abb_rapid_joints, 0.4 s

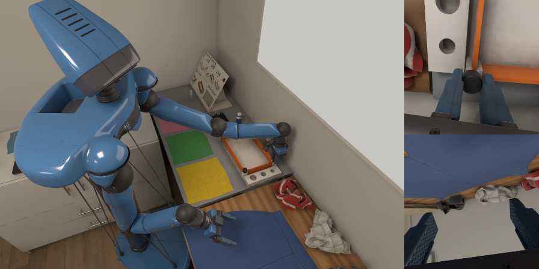R joints 6 -13 142 5 -74 -5, 485 -239 135, 82 0 -57, 0 100 0, 94. L joints -1 59 38 0 -97 20, 729 205 74, 0 0 -100, -33 94 0, 25. Torso joints 667. Base. Camera 434 -691 1133, -8 71 -70, 100 7 -4
T_ROB_R: MoveAbsJ [6.1,-13.4,141.9,5.2,-73.7,-5.1], vmax, fine, tool0;
T_ROB_R: g_MoveTo 94.0;
T_ROB_L: MoveAbsJ [-0.9,58.7,37.9,0.1,-96.5,20.2], vmax, fine, tool0;
T_ROB_L: g_MoveTo 24.9;
Set_torso [666.9];
Set_base [0.0,0.0,0.0];

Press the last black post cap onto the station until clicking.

T_ROB_R: MoveAbsJ [6.2,-13.6,142.0,5.3,-73.6,-5.2], vmax, fine, tool0;
T_ROB_L: MoveAbsJ [-0.9,58.8,38.4,0.2,-97.4,20.2], vmax, fine, tool0;
T_ROB_L: g_MoveTo 0.0;
